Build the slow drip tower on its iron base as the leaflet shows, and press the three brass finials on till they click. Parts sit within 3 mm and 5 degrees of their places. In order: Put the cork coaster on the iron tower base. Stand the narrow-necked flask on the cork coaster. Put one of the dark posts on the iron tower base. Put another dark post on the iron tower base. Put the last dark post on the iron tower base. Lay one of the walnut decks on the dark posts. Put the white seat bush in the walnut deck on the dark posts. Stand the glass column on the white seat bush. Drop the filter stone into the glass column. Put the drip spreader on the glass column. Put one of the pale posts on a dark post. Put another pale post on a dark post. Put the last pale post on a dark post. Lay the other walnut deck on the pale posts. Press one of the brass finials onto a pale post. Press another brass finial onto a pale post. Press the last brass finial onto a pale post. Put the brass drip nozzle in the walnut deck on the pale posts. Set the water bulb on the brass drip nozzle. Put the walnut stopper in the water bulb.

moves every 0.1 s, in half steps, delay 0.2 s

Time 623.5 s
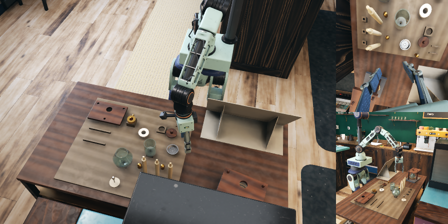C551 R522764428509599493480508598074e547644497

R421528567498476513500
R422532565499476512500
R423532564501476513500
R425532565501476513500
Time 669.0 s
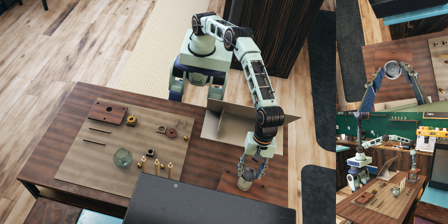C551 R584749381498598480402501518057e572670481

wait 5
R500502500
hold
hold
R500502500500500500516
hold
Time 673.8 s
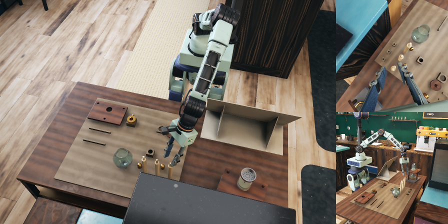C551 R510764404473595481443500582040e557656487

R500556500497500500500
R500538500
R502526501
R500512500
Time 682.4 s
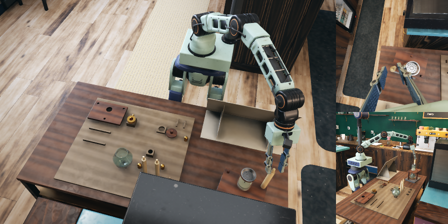C551 R603731380505594466401502490036e576660488

R470484508500510500500e501482513
R446498514500516500500
R425504520499520502500
R405508524499522502500
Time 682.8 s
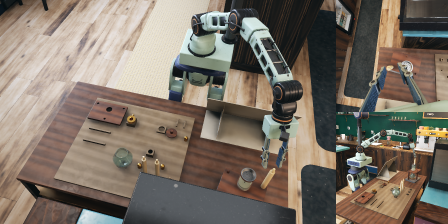C551 R598727381504594465400502495040e575657490

R398510526499526502500
R397512528499526502500
R400514527498526503500
R397518528498526503500
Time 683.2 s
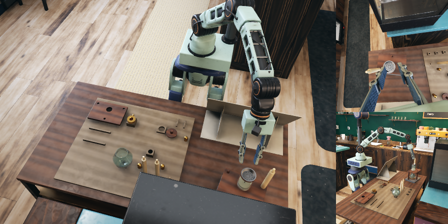C551 R575729387496593464401501515040e570646498

R399520529499526502500
R400522527499526502500
R403524527499526502500
R400528527499526502500
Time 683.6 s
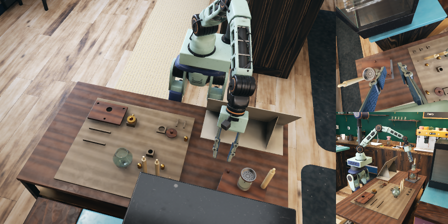C551 R552734394487592464406501534040e565641502

R404528525499524502500
R401532526498526503500
R404534525498526503500
R406538526499526502500
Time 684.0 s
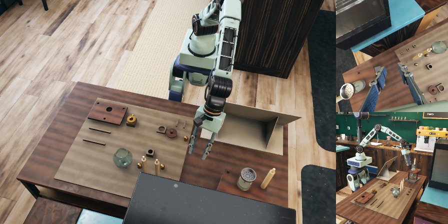C551 R533739399481592466413500550040e562640502

R403538527497526500500
R404538525497526500500
R408538526499526502500
R425538520498522503500
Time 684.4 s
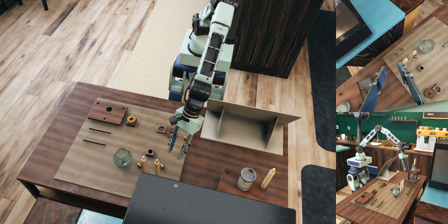C551 R509749405472591470427501568040e556643498

R444538514498516503500
R468534511
R487528505500502500500
R497516500
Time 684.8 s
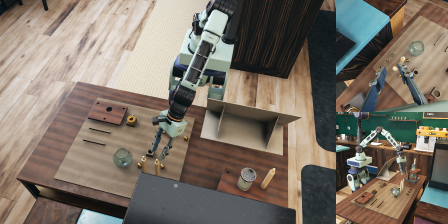C551 R496757408468591472436501577040e553647494

hold
hold
hold
hold
hold
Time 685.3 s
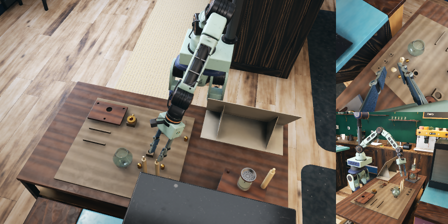C551 R496759409468591473436501577040e553648493

hold
R500514500
R501530498
R501554498
R501568498497500500500
R500570500
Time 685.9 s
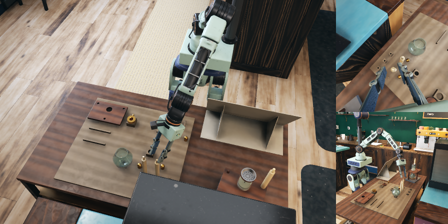C551 R496766408468591473436501577040e553651490

R500558500
R500538500
R500524500
R500512500
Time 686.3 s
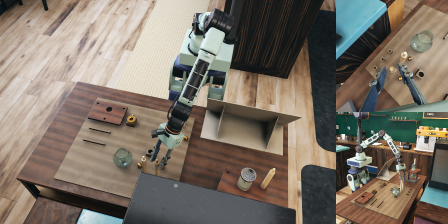C551 R496778408468590472436501577040e552658485

hold
hold
R502500501500500500460
hold
hold
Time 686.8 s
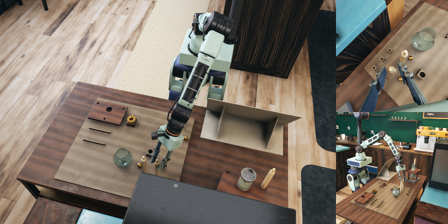C551 R496780408468590472436501577040e552659485

hold
hold
hold
hold
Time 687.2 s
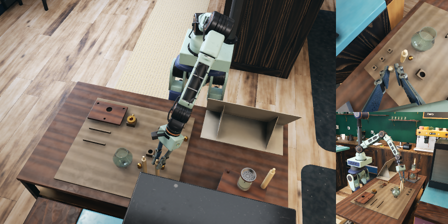C551 R496780408468590472436501577019e552659485

hold
R498486499
R501472498
R510450497
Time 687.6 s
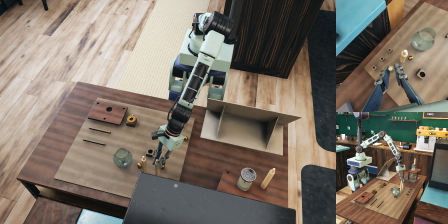C551 R496780408468590472436501577018e552658485

R521434491500496500500
R542428478500490500500
R563434466502484501500
R576436461502480501500
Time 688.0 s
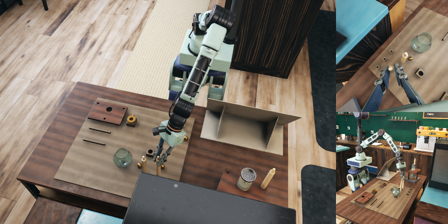C551 R499768407468590471435502576018e554651490

R578438462500480500500
R575440463498480499500
R578442459500480500500
R579446460500480500500
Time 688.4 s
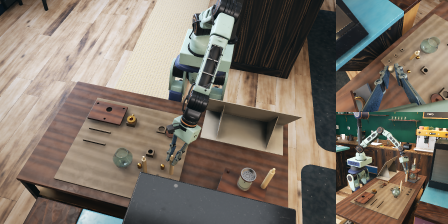C551 R516754398473590467424501565018e560647495

R578452462500480500500
R567464467500484500500
R558472470498486499500
R562476468498486499500
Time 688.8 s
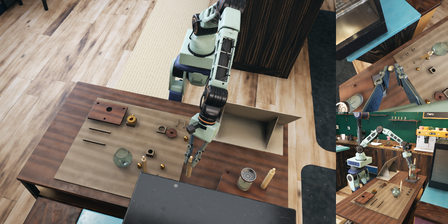C551 R533742390478590463415501553018e563646496

R571476465500484500500
R585480459500482500500
R591484454498482499500
R592488452498482499500
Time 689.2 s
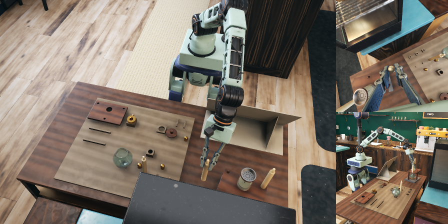C551 R548737383482590461410501543018e566649494

R594492454498480499500
R585496459499480502500
R570500466499484502500
R546506476498490499500
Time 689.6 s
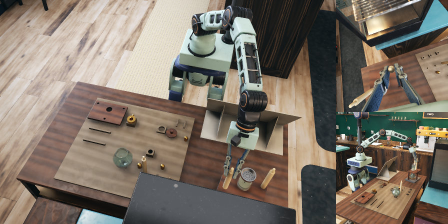C551 R568734373488590458404501529018e571658488

R528512485498494499500
R516518492498496499500
R510520497
R504514498
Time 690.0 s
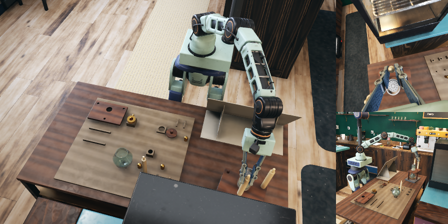C551 R577736368491590457403501523018e572664485

hold
hold
hold
hold
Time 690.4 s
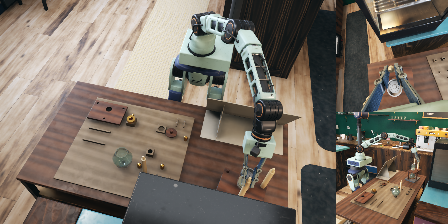C551 R578738368492590457402501522018e573665484

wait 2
R499502502
R496506502501500498500
R496510502
R497512500
R500512500
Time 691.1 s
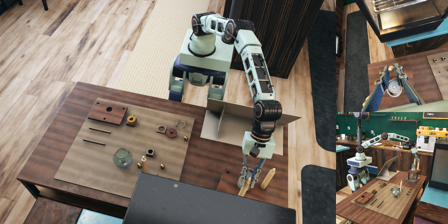C551 R577739368492590457402502522018e572665484

R500510500
R500510500
R500512500
R500512500
